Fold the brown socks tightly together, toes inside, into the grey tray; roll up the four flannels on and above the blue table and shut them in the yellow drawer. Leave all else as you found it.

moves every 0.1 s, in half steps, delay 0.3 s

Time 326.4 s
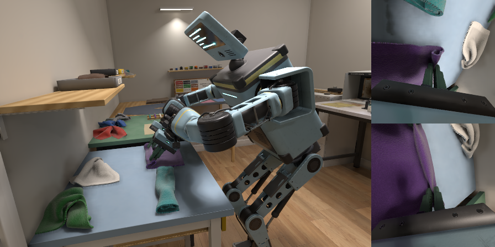C515 R449598501443575465425436484007e485557597 L457598466435576497425436484005e519547395

R500498500500500498500 L500498498501500496500
R500500500501500496505 L502498500501500496508
R500498500501500496500
R502498500501500494503 L500500500501500494506
R504502501503500484500 L502500500503500484500e496484501
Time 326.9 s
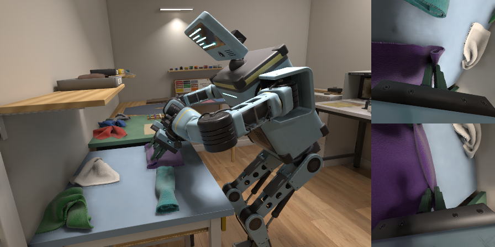C515 R450598501445576466424437484015e485557597 L458598466437578498424437484012e519546395

R504504501505500476504 L506502501505500476503
R506502501506500473500 L505502503506500473500
R508502502506500473503e490480490 L507502504506500473504
R508502502506500473500 L506502501506500473500
R506502501506500471503 L506502501506500473503
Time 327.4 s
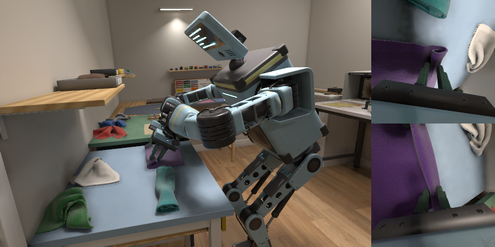C515 R451598501455584468416449482022e484555596 L459598466448585500416448482021e518544396

R506500501506500471500 L506500501506500473500
R506498501505500475500 L506496501506500473500
R504488503504500478500 L504488499505500476500
R502478500504500482500 L502480500504500482500
R500474498504500482500 L500476500504500482500
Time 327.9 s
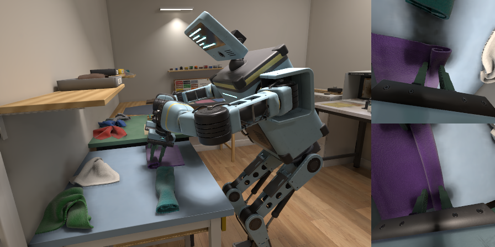C515 R453598501479594473406474480028e481551592 L461599467471596504406473480028e516542398

R496480499504500480500 L496480499504500480500
R490486500505500476500 L490486498505500476500
R484492497505500475500 L486494497505500476500
R482496496505500476500 L482496496504500478500
R480498496504500480500 L480498496504500480500
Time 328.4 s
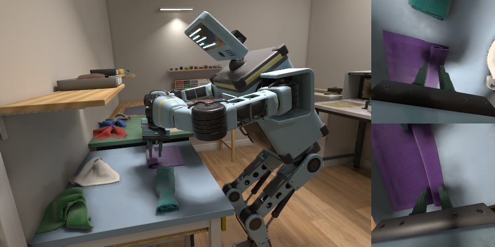C515 R452593501500597477402495480028e479548586 L460593467493599509402495480028e513540402

R478498496503500484500 L478498496504500482500
R478498496503500486500 L478498496503500484500
R482498496502500488500 L482498496502500488500
R488498498502500492500 L488498498501500494500e493492515
L494500499500500498500
